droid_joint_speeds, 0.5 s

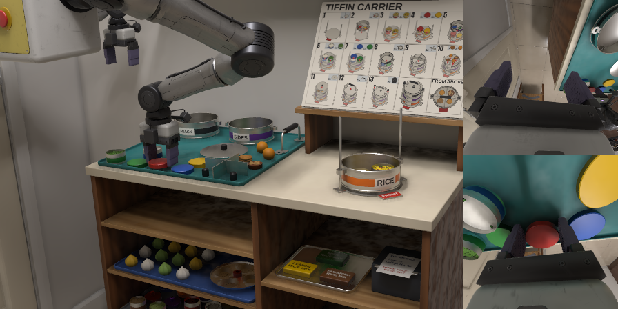R joints 61 26 -113 112 50 -70 92, 317 -72 27, 0 0 -100, 11 -99 0, 59. L joints 53 43 -50 92 64 -103 37, 558 300 238, 0 0 -100, 0 -100 0, 94. Torso joints 491. Base. Camera -860 -1215 532, 76 58 -29, 60 -80 -5

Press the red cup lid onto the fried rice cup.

[0.19, 0.44, 0.09, 0.18, 0.18, 0.04, -0.12, 0.48, 0.00, 0.00, 0.00, 0.00, 0.00, 0.00, 0.00, 0.00, 0.001, 0.000, 0.000, 0.000]
